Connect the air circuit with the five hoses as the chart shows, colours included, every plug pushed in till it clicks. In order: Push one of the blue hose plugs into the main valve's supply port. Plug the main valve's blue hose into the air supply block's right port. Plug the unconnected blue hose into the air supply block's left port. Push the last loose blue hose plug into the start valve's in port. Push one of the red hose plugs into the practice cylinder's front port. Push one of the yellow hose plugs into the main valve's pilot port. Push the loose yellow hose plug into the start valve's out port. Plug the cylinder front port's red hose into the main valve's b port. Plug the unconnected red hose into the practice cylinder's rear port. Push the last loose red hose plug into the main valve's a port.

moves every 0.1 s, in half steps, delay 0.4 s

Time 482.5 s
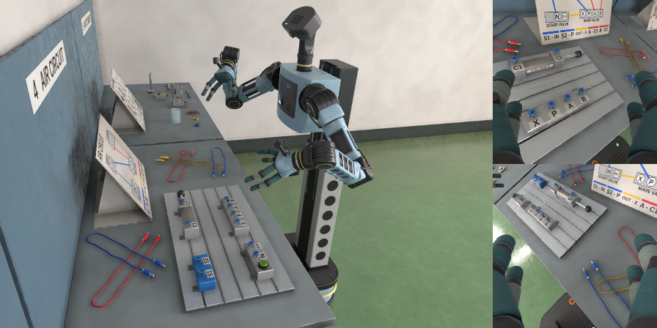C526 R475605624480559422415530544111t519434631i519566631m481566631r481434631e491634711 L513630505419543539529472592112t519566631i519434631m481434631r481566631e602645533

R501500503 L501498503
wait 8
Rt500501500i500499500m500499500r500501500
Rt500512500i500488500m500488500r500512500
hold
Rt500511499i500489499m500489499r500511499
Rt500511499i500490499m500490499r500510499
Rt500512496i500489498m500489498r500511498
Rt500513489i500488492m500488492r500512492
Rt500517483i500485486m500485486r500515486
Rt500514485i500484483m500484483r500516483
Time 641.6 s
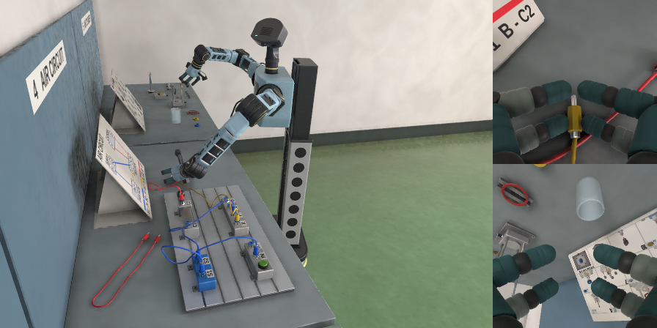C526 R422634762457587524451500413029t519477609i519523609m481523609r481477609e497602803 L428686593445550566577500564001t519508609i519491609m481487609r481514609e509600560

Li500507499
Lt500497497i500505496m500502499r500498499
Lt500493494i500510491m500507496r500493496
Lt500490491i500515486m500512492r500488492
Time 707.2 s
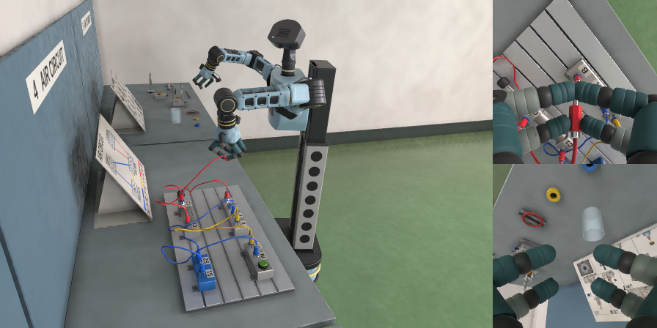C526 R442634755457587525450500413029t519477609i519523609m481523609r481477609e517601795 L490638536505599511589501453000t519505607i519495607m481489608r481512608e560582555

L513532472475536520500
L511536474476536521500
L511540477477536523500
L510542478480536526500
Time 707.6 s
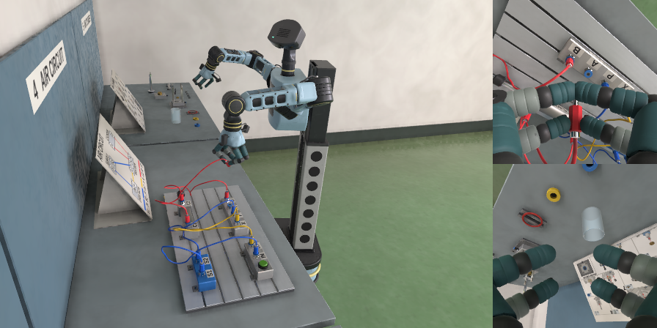C526 R442634755457587525450500413029t519477609i519523609m481523609r481477609e517601795 L492642530495600496577501436000t519505607i519495607m481489608r481512608e567581558

L508546479480536526500
L507548481483536526500
L505550482484536527500
L504550486486536529500
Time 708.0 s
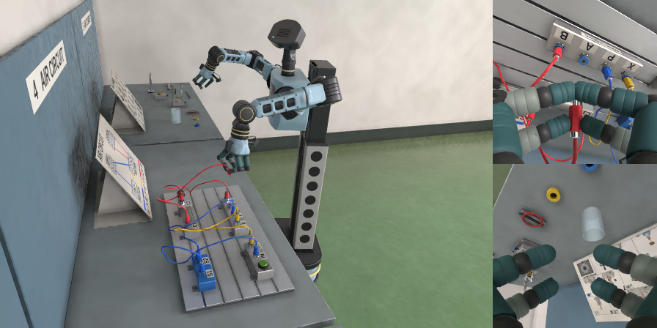C526 R442634755457587525450500413029t519477609i519523609m481523609r481477609e517601795 L493649526481597485561500421000t519505607i519495607m481489608r481512608e574581560

L503550489486534529500
L503546492489530526500
L503538495492524521500
L502524496494516514500
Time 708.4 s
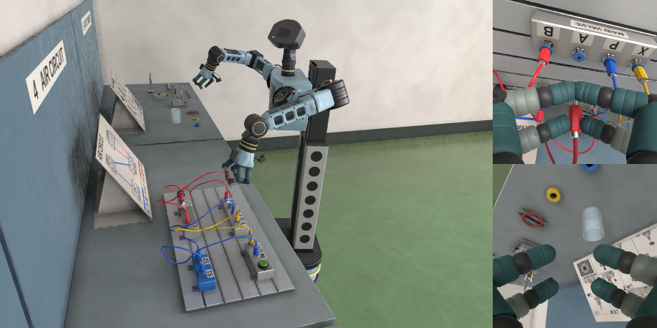C526 R442634755457587525450500413029t519477609i519523609m481523609r481477609e517601795 L493657522462591483543500410000t519505607i519495607m481489608r481512608e581585562

hold
L501502501
hold
hold
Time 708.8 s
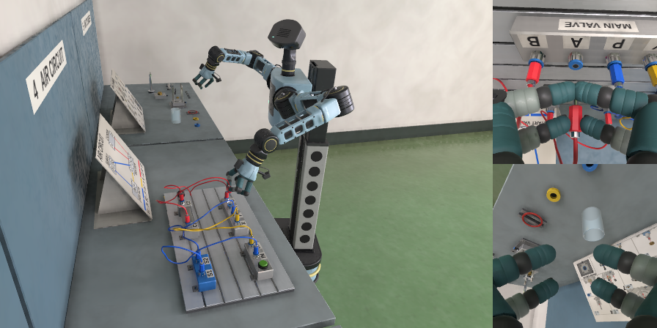C526 R442634755457587525450500413029t519477609i519523609m481523609r481477609e517601795 L493664521448584485528500404000t519505607i519495607m481489608r481512608e585591562

hold
hold
hold
L504508502
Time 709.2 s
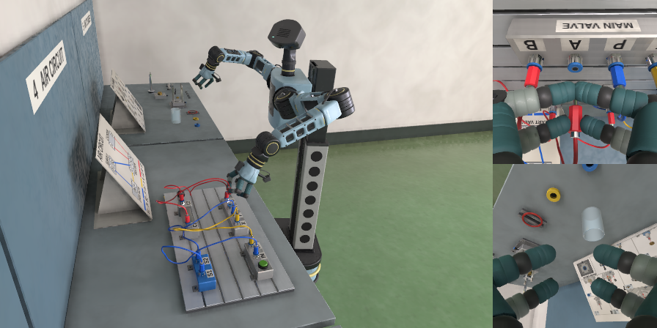C526 R442634755457587525450500413029t519477609i519523609m481523609r481477609e517601795 L493665521447583484527499404000t519505607i519495607m481489608r481512608e586591562

L505518503503500500500e503512497
L507528505
L505532503
L505528503
L504522502
L504516502
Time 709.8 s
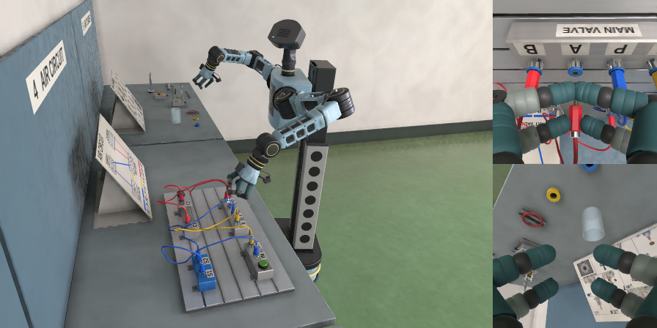C526 R442634755457587525450500413029t519477609i519523609m481523609r481477609e517601795 L493667521447584485527500404000t519505607i519495607m481489608r481512608e586592562

L503512500
L501510501
L501510501
hold
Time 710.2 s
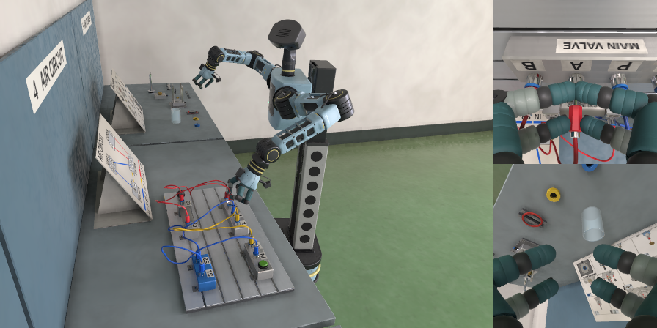C526 R442634755457587525450500413029t519477609i519523609m481523609r481477609e517601795 L494671521447584486527501404000t519505607i519495607m481489608r481512608e585593561

hold
hold
L503510500t500492494i500512490m500515488r500485489
L500518500t500492493i500513489m500516487r500484488
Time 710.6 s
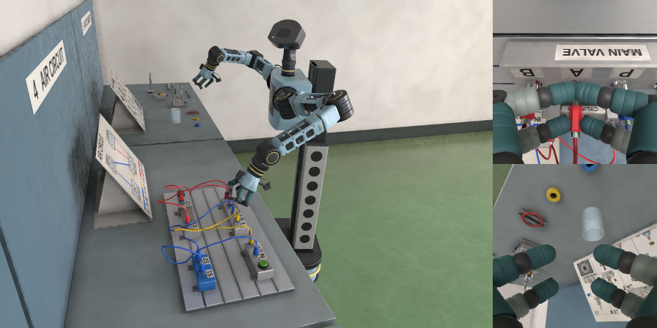C526 R442634755457587525450500413029t519477609i519523609m481523609r481477609e517601795 L494673521447584485527500404000t519505607i519495607m481489608r481512608e584594560

L500526500i500513488r500484487
L497528500
L497530500
L496532498
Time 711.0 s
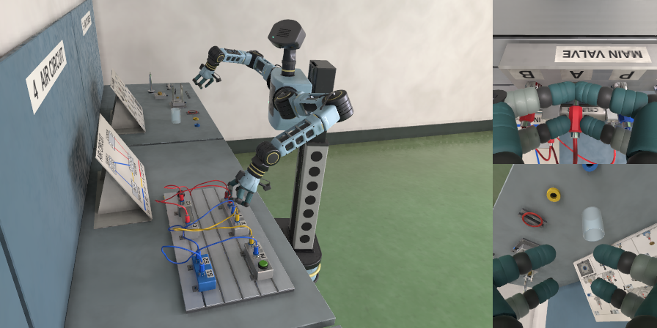C526 R442634755457587525450500413029t519477609i519523609m481523609r481477609e517601795 L494674521447583485527500404000t519505607i519495607m481489608r481512607e584594560

L497526500501500499500m500515488r500485489
L499522499
L500514500
L503504500m500514490
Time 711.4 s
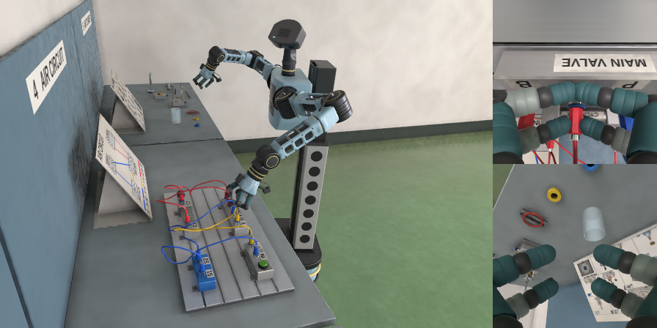C526 R442634755457587524450499413029t519477609i519523609m481523609r481477609e517601795 L493677521446583485527500404000t519505607i519495606m481490606r481512606e582594559

L503496500
L503492500
L503492500
Lm500515488
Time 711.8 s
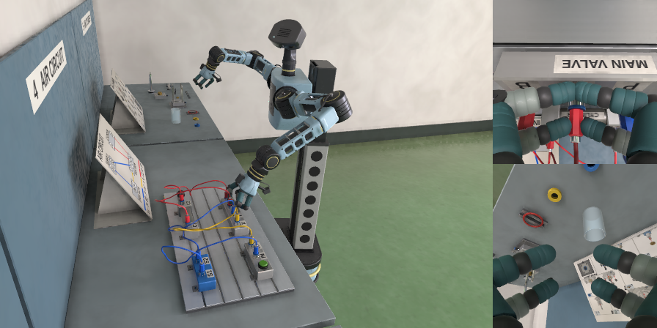C526 R442634756457587524450499413029t519477609i519523609m481523609r481477609e517601795 L493677521446583485527500404000t519505607i519495606m481490606r481512605e582595559

hold
hold
Lt500494494i500511490m500514489r500486489
Lt500501498i500502496m500506495r500493495
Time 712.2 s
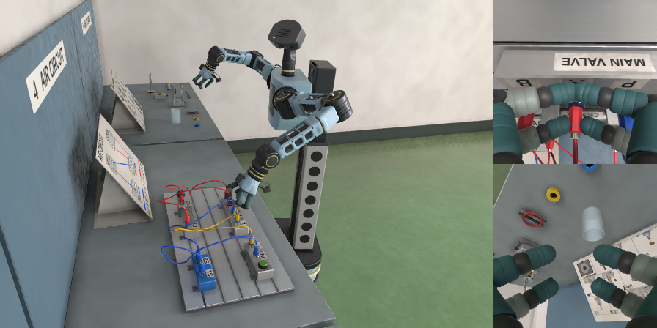C526 R442634755457587525450500413029t519477609i519523609m481523609r481477609e517602795 L493676521447584486527501404000t519505607i519495606m481489607r481512607e583594559

Lt500510501i500491501m500497500r500503500
Lt500511503i500487503m500493502r500506502
Lt500510503m500493501r500506502
Lr500505501
Lr500502501
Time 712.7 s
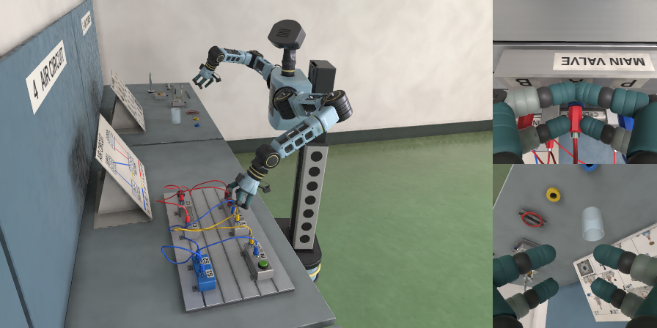C526 R442634755457587525450500413029t519477609i519523609m481523609r481477609e517601795 L493676521447584486527501404000t519507606i519494606m481488608r481512607e583594559

Lm500499500
L504486502500500497500m500501500e505500503
L507462502502500493500m500501500e509496508
L508432503504500486500e511486512
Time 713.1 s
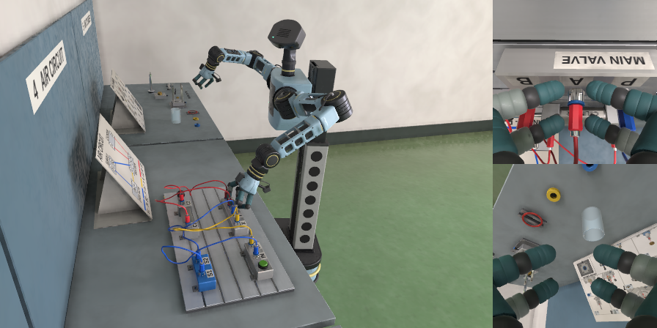C526 R442634755457587525450500413029t519477609i519523609m481523609r481477609e517601795 L493676521447584486527501404018t519517609i519483609m481482609r481518609e583594559

L512408505507500481500
L512394505507500475500
L515386505509500474500
L512394505507500475500t500505500i500495500m500495500r500505499
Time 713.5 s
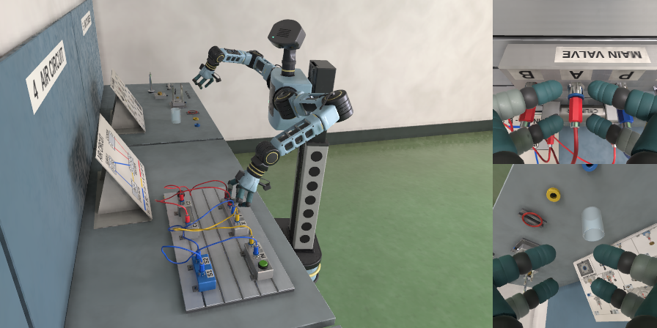C526 R442634755457587525450500413029t519477609i519523609m481523609r481477609e517602795 L494671521450585486528500404020t519518609i519482609m481482609r481519610e584593561

L510410505507500478500
L508436503505500485500e488490495
hold
L504486502502502496500
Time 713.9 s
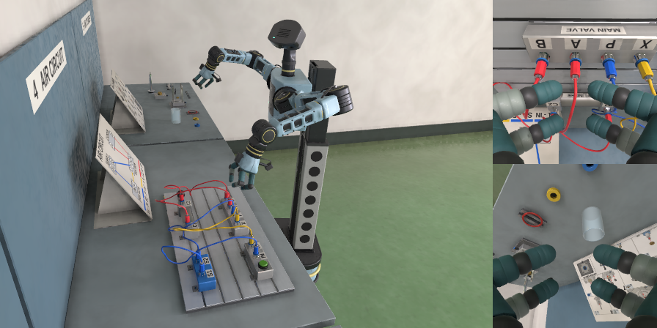C526 R442634755457587525450500413029t519477609i519523609m481523609r481477609e517602795 L497653522463592489528500404022t519519609i519481609m481481609r481519609e584588562

hold
L501498501
hold
hold
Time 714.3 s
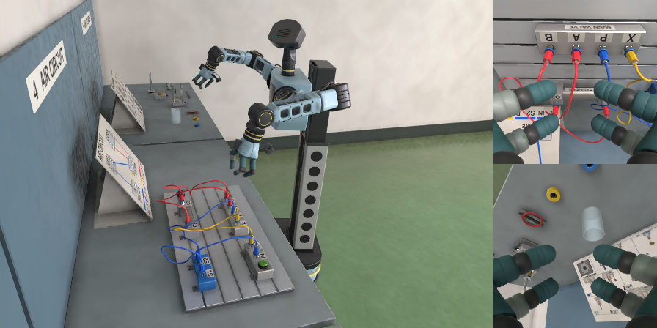C526 R442634755457587525450500413029t519477609i519523609m481523609r481477609e517601795 L497645522469595492528501404029t519523609i519477609m481477609r481523609e582586562

hold
hold
hold
hold
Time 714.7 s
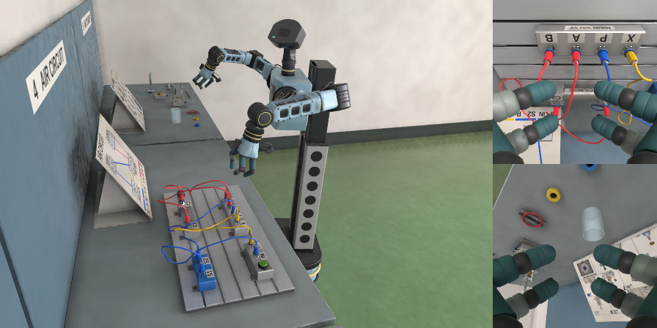C526 R442634755457587525450500413029t519477609i519523609m481523609r481477609e517601795 L497645522470595492527500404030t519523609i519477609m481477609r481523609e582586562

hold
hold
hold
hold
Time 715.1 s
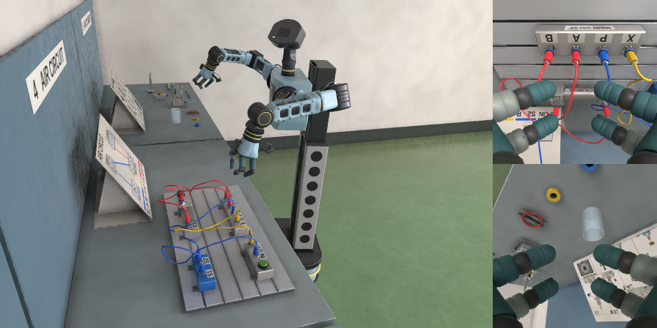C526 R442634755457587525450500413029t519477609i519523609m481523609r481477609e517601795 L497645522470595492527500404030t519523609i519477609m481477609r481523609e582586562

hold
hold
hold
hold
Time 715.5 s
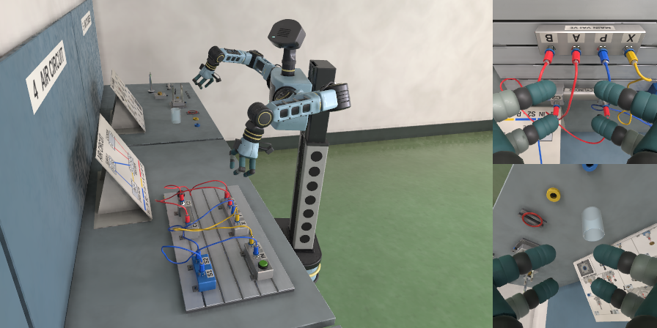C526 R442634755457587525450500413029t519477609i519523609m481523609r481477609e517601795 L497645522470595492527500404030t519523609i519477609m481477609r481523609e582586562

done
